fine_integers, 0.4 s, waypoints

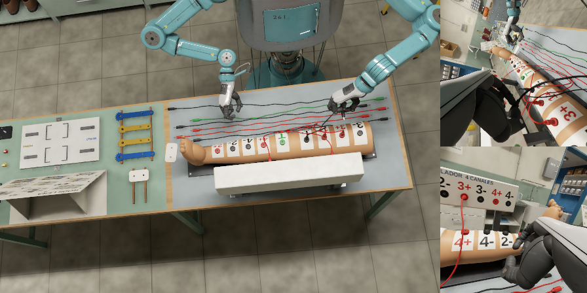R 391 -241 151, 50 29 -82, 77 -58 26, 7, tips 17 31 106, 18 63 108, 6 43 74. L 484 130 279, 39 0 -92, 1 100 0, 1, tips 18 -35 107, 19 -57 107, 7 -45 65. Base. Camera 1070 -141 1808, -32 -10 -94, 8 99 -13
39108,-24135,15115,-26140,-14263,-9492,735,1749,3109,10595,1786,6349,10803,624,4339,7402,48397,13022,27853,90,27429,-6,118,1771,-3489,10657,1891,-5749,10743,654,-4466,6550,0,0,0

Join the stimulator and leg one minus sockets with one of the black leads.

33912,-37224,11129,-26728,-18399,-3933,831,1750,3007,10612,1782,6386,10816,614,4372,7367,52054,7915,28160,81,27403,-4,0,1813,-3791,10553,1944,-5438,10555,653,-4407,6474,15,-14,0
